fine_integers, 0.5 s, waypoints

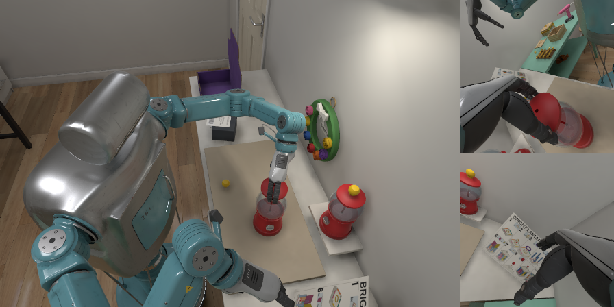R 499 -210 414, 0 0 -100, 100 0 0, 96, tips 15 -12 123, 21 106 124, 4 106 125. L 476 174 256, 0 0 -100, -6 100 0, 81, tips 15 4 125, 21 -91 126, 4 -91 126. Base. Camera 499 -402 1051, -19 64 -75, 96 29 0
49898,-21011,41440,-22199,-22221,5,9600,1502,-1200,12308,2122,10562,12426,404,10632,12533,47637,17448,25611,-960,31379,4,8051,1501,423,12507,2107,-9135,12556,401,-9122,12556,0,0,0

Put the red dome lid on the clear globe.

49885,-21021,41498,-22204,-22228,7,9600,1500,-1198,12309,2123,10560,12426,403,10630,12534,47596,17433,24350,-960,31376,3,6538,1548,-1063,12702,2041,-8180,12590,379,-8570,12526,2,-19,0
